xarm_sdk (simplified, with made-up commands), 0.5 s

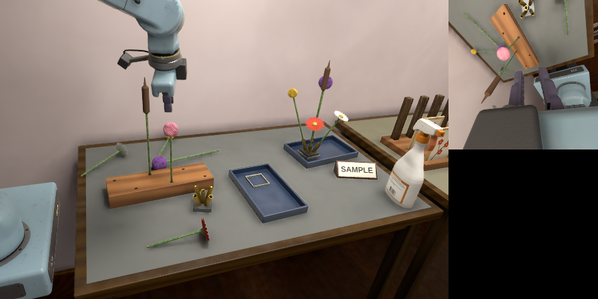R 473 58 333, 11 17 -98, -29 -94 -20, 24. Base. Camera 330 -658 628, 32 80 -50, 94 -33 7
arm.set_servo_cartesian([473.4, 58.2, 333.3, -168.6, -3.0, -18.0])
arm.set_gripper_position(279)
base.move(0.0, 0.0, 0.0)

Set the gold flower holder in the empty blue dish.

arm.set_servo_cartesian([480.1, 59.1, 314.4, -167.7, -5.2, -10.3])
base.move(0.0, 0.3, 0.0)
